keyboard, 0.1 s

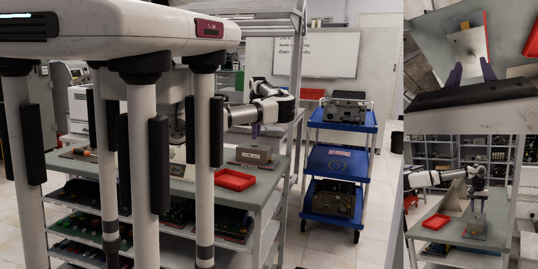R 244 380 1466, 1 100 0, -43 0 -91, 42. Base. Camera 514, 0 25 97, 100 -1 0

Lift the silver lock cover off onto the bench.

> a2 f4
